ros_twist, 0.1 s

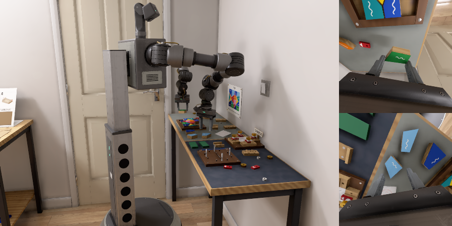R 385 -197 58, 0 0 -100, -41 91 0, 60. L 459 243 84, 21 31 -93, -82 57 0, 56. Base. Camera -476 -1504 527, 41 88 -23, 90 -43 -1

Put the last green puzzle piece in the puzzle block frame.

right_twist: {linear: {x: -0.006, y: -0.006, z: -0.008}, angular: {x: -0.01, y: 0.01, z: 0.06}}
right_gripper: {position: 0.060}
left_twist: {linear: {x: -0.038, y: -0.066, z: -0.006}, angular: {x: 0.00, y: -0.01, z: -0.64}}
left_gripper: {position: 0.050}
cmd_vel: {linear: {x: 0.000, y: 0.000}, angular: {z: 0.00}}
